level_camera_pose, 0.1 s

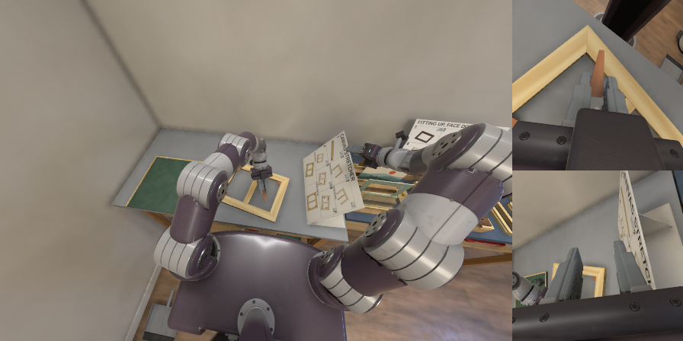R 399 534 456, -28 62 74, 86 50 -9, 40. L 36 756 388, 12 78 -62, -95 -8 -29, 19. Base. Camera 881, 0 83 56, 100 0 0
R600633364472562574586550491040 L509689347512578438405492471019 B500500500

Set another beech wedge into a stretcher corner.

L512699347508579439401499486000
